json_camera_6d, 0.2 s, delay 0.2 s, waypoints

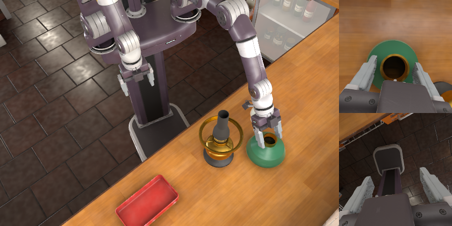R -117 -101 1129, 7 56 82, -91 38 -18, 94. L 385 101 1143, 31 84 45, -87 44 -22, 72. Base. Camera 2021, -7 -57 -82
{"right": {"position": [-0.117, -0.101, 1.129], "rotation": [0.414, 0.733, -0.539, -0.907, 0.380, -0.180], "gripper": 0.094}, "left": {"position": [0.385, 0.101, 1.143], "rotation": [0.385, 0.323, -0.865, -0.870, 0.439, -0.223], "gripper": 0.072}, "base": [0.000, 0.000, 0.000]}

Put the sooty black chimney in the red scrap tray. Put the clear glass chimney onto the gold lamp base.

{"right": {"position": [-0.108, -0.098, 1.125], "rotation": [0.414, 0.733, -0.540, -0.907, 0.380, -0.180], "gripper": 0.094}, "left": {"position": [0.382, 0.093, 1.137], "rotation": [0.383, 0.322, -0.866, -0.871, 0.439, -0.221], "gripper": 0.094}, "base": [0.000, 0.000, 0.001]}
